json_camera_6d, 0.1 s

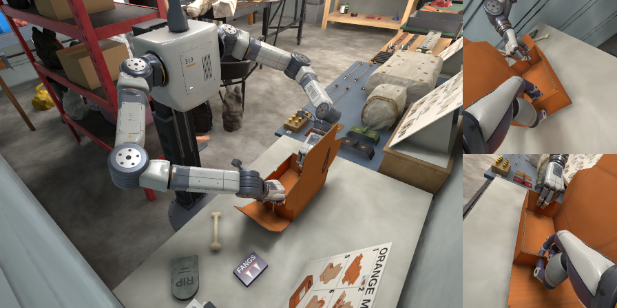R 131 164 925, 0 64 76, 89 -35 30, 0, tips 16 37 106, 20 52 107, 7 45 62, -11 42 55, -22 42 51. L 291 45 1041, 2 79 61, 64 -48 60, 9, tips 15 -33 123, 23 -57 124, 6 -57 123, -10 -43 55, -22 -42 51. Base. Camera 1555, -5 -76 -65
{"right": {"position": [0.131, 0.164, 0.925], "rotation": [-0.462, -0.679, 0.570, 0.887, -0.352, 0.299], "gripper": 0.000, "thumb": [0.016, 0.037, 0.106], "index": [0.020, 0.052, 0.107], "middle": [0.007, 0.045, 0.062], "ring": [-0.011, 0.042, 0.055], "little": [-0.022, 0.042, 0.051]}, "left": {"position": [0.291, 0.045, 1.041], "rotation": [-0.770, -0.376, 0.515, 0.637, -0.477, 0.605], "gripper": 0.009, "thumb": [0.015, -0.033, 0.123], "index": [0.023, -0.057, 0.124], "middle": [0.006, -0.057, 0.123], "ring": [-0.010, -0.043, 0.055], "little": [-0.022, -0.042, 0.051]}, "base": [0.000, 0.000, 0.000]}

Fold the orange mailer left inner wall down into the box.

{"right": {"position": [0.130, 0.174, 0.932], "rotation": [-0.452, -0.700, 0.553, 0.891, -0.334, 0.307], "gripper": 0.000, "thumb": [0.020, 0.053, 0.096], "index": [0.022, 0.039, 0.098], "middle": [0.007, 0.045, 0.062], "ring": [-0.011, 0.043, 0.056], "little": [-0.021, 0.041, 0.051]}, "left": {"position": [0.295, 0.049, 1.045], "rotation": [-0.771, -0.382, 0.510, 0.637, -0.490, 0.595], "gripper": 0.000, "thumb": [0.019, -0.058, 0.113], "index": [0.021, -0.046, 0.120], "middle": [0.005, -0.046, 0.117], "ring": [-0.010, -0.044, 0.056], "little": [-0.022, -0.042, 0.051]}, "base": [0.000, 0.000, 0.000]}
